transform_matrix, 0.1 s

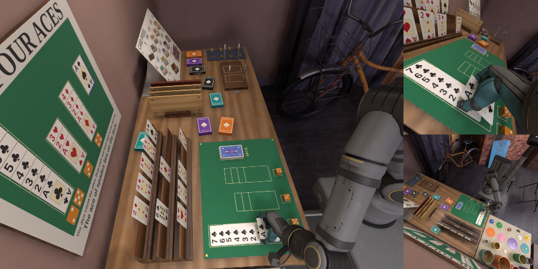R 407 60 860, 33 0 -94, 1 -100 1, 28, tips 13 11 105, 12 66 105, 5 37 57. Base. Camera 560 235 1524, 1 -64 -77, -100 4 -4
matrix: 0.943 0.007 0.333 0.407 0.008 -1.000 -0.003 0.060 0.333 0.005 -0.943 0.860; gripper: 0.028; thumb: 0.013 0.011 0.105; index: 0.012 0.066 0.105; middle: 0.005 0.037 0.057
base: 0.000 0.000 0.000

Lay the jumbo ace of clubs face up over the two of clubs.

matrix: 0.949 -0.002 0.314 0.400 -0.002 -1.000 0.001 0.059 0.314 -0.001 -0.949 0.844; gripper: 0.013; thumb: 0.013 0.014 0.105; index: 0.013 0.062 0.105; middle: 0.005 0.037 0.058
